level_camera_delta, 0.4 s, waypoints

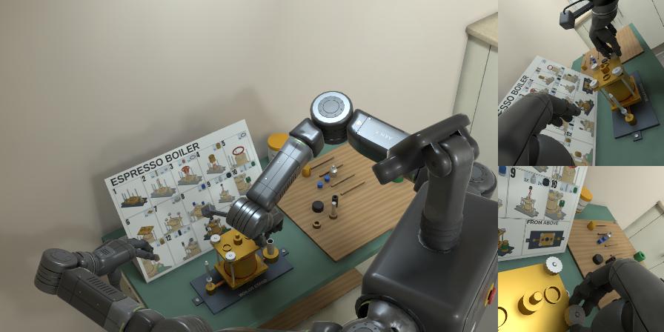R -34 1128 1001, 2 100 3, 32 -4 95, 14, tips 10 32 123, 24 62 125, 5 60 124, -10 43 56, -22 42 51. L -319 1072 856, 19 96 21, -61 28 -74, 96, tips 15 12 123, 21 -106 124, 4 -106 125, -13 -107 122, -28 -104 102. Base. Camera 1281, -4 66 75, 100 6 0

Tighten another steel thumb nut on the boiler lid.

R499499500499493501501t500499500i500501500m500501500r500500500l501499501 L500500500 B500500500
